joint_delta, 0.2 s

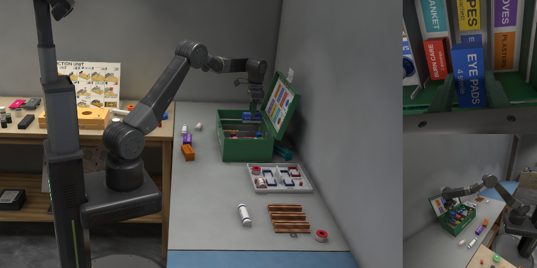R joints -19 57 40 0 83 41, 728 166 947, -1 -1 -100, 36 93 -1, 39. Torso joints 408. Base. Camera -279 -1318 1642, 41 81 -42, 90 -43 4

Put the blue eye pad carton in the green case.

R500516509503469505496
